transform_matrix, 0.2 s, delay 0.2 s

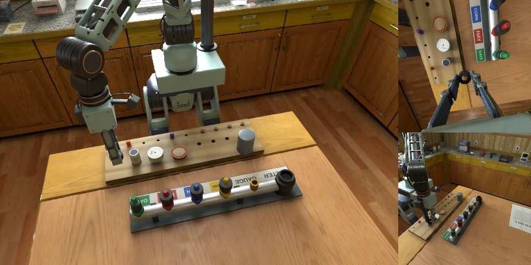R 464 -259 149, 0 0 -100, 100 9 0, 33. Base. Camera 976 -138 694, -69 15 -71, 23 97 -2
matrix: -0.092 0.996 0.005 0.464 0.996 0.092 -0.002 -0.259 -0.002 0.004 -1.000 0.149; gripper: 0.033
base: 0.000 0.000 0.000

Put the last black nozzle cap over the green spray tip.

matrix: -0.387 0.922 0.001 0.557 0.922 0.387 -0.004 -0.234 -0.004 0.000 -1.000 0.166; gripper: 0.024
